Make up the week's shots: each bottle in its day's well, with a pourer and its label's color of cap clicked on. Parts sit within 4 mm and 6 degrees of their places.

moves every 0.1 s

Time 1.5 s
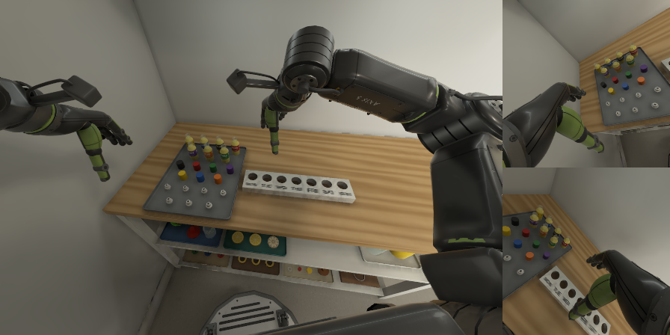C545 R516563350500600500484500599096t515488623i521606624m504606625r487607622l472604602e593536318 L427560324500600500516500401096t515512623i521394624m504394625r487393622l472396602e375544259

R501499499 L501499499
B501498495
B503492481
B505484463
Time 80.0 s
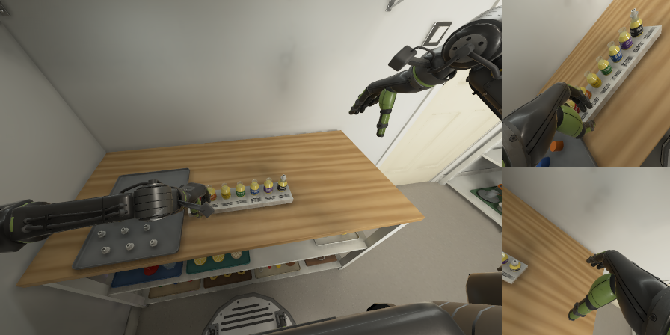C545 R583557360500600500484500599096t515488623i521606624m504606625r487607622l472604602e628545283 L462618326500600500481500402022t515472625i524435625m506435625r490459566l479461559e383563274

L451508476e471494446
L451508476e475492443
L452508476
L453507477500500501500
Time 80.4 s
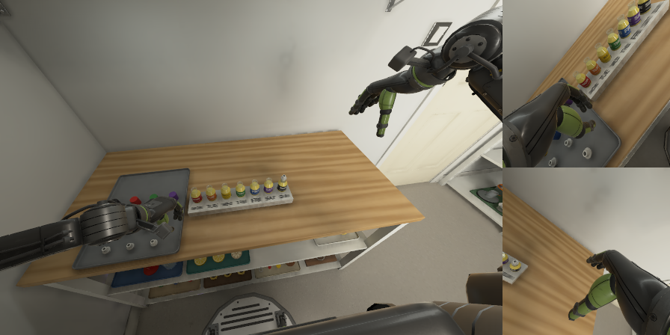C545 R583557360500600500484500599096t515488623i521606624m504606625r487607622l472604602e628545283 L439622315500600500481500402022t515472625i524435625m506435625r490459566l479461559e372559249

L455507478
L463506482
L474504487
L487501493
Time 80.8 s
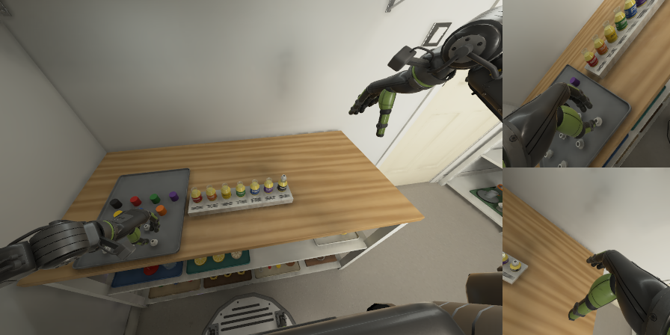C544 R583557360500600500484500599096t515488623i521606624m504606625r487607622l472604602e628545284 L424625308500600500482500402022t515472625i524435625m506435625r490459566l479461559e370555230

L496500498
hold
L500499500
L500500499
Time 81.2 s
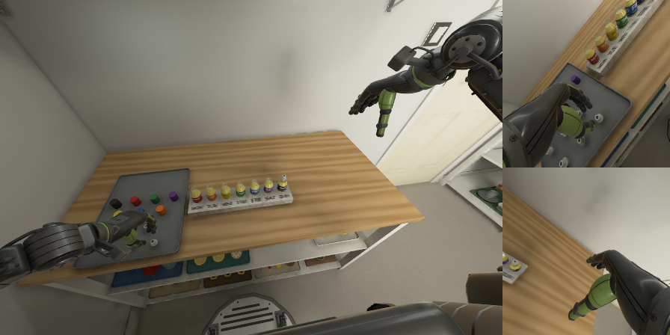C545 R583557360500600500484500599096t515488623i521606624m504606625r487607622l472604602e628545284 L423625307500600500482500402022t515472625i524435625m506435625r490459566l479461559e369555229

L500507499
L501514498
L501515498
L500513499t500494500i500505500m500504501
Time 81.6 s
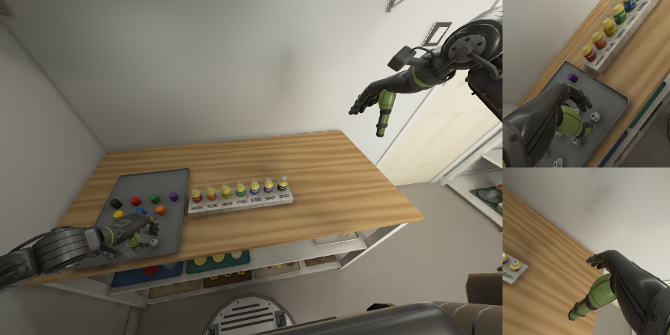C544 R583557360500600500484500599096t515488623i521606624m504606625r487607622l472604602e628545284 L423630307500600500482500402022t515472625i524435625m506435625r490459566l479461559e369556230

L500511499
L500510499t500494500i500505500m500505500
L500506499
Lt501495498i499503499m500503498
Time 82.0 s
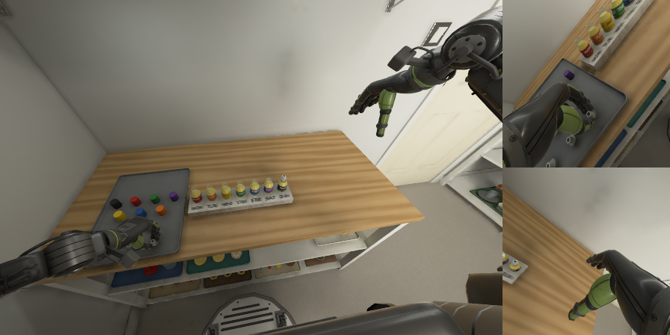C545 R583557360500600500484500599096t515488623i521606624m504606625r487607622l472604602e628545284 L423634307500600500482500402011t515466625i524440625m506440625r490459566l479461559e370557232

Lt500498500i500503500m500503500
Lt501495498i500503499m500502499
Lt501491498i499505499m500504499r500500497l500500498
Lt501493498i499503499m500502499
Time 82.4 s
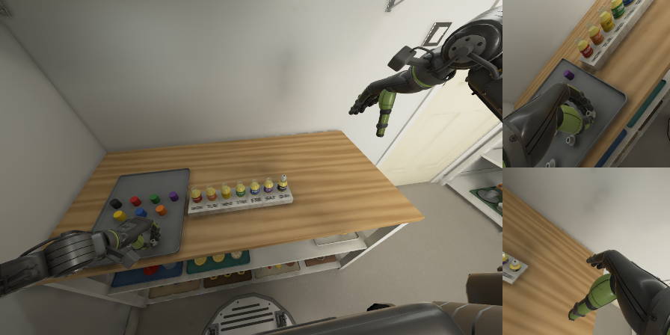C544 R583557360500600500484500599096t515488623i521606624m504606625r487607622l472604602e628545284 L423634307500600500482500402007t515464624i524442625m506442625r490459566l479461559e370557232

Li499504498l501500497
Lt501493498i499505498m499502499r500500497
L501498500i499506498l501499497
L509491505m500503499r499500497
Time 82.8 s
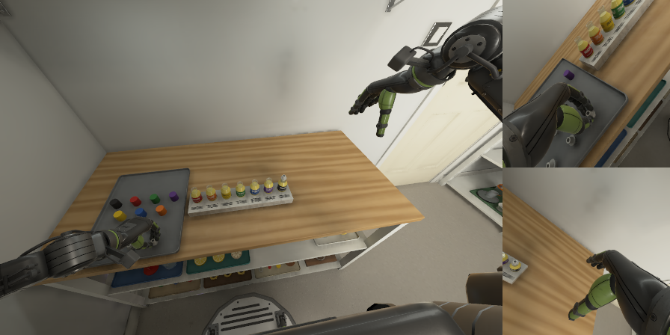C544 R583557360500600500484500599096t515488623i521606624m504606625r487607622l472604602e628545284 L423634307500600500482500402005t515462624i524442625m506443624r491460561l480461556e370557232

L520485511r499500497l500500498
L532483517t501492497l500500498e503506535
L542485521r500499497l500500498e508508550
L546485524500500500500
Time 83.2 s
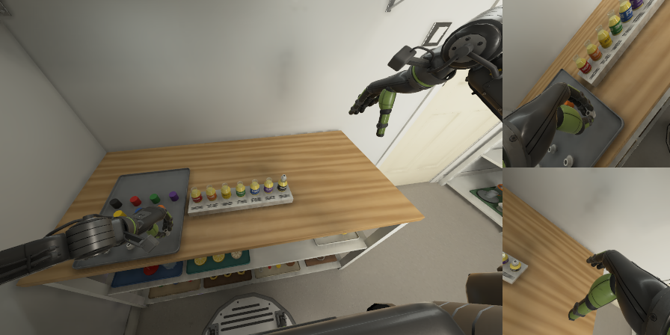C544 R583557360500600500484500599096t515488623i521606624m504606625r487607622l472604602e628545284 L436628314500600500481500402004t515462624i524442625m506444624r490460558l479460553e371560246

L546485525
L546485524t502492498i499506498r500499499l500499499
L547485523
L546485523e531501551
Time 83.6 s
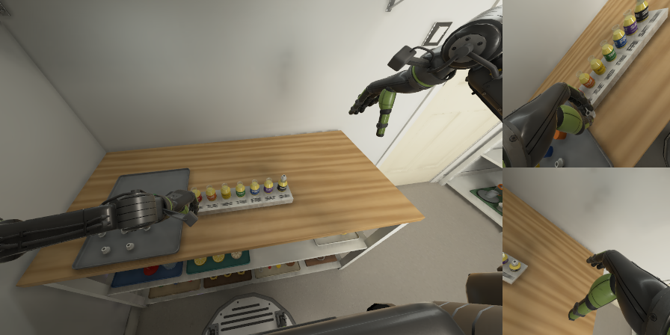C545 R583557360500600500484500599096t515488623i521606624m504606625r487607622l472604602e628545284 L455622325499600500482500402004t515462624i524442625m506444624r490458557l478459552e381564270

L546485524501500499500r500499499l500499499e535498548
L545486524e537498543
L545486523t501494498m500502499r499499499e539498539
L545485523i499505498
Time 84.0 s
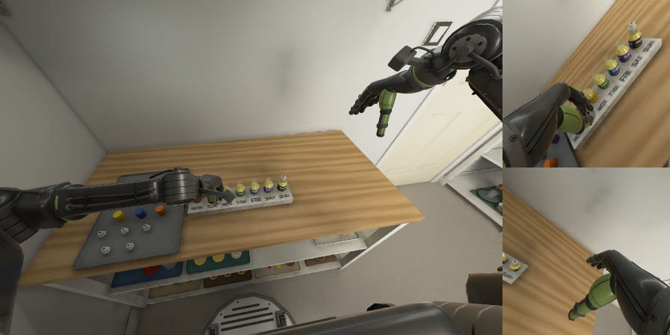C545 R583558360500600500484500599096t515488623i521606624m504606625r487607622l472604602e628545283 L475616336500600500482500402004t515462624i524442625m507444624r490458556l478458551e397563290

L544485522m500501499
L545485523i499505499
L545485523e546492525
L544486523t502492498m499502500e545491521
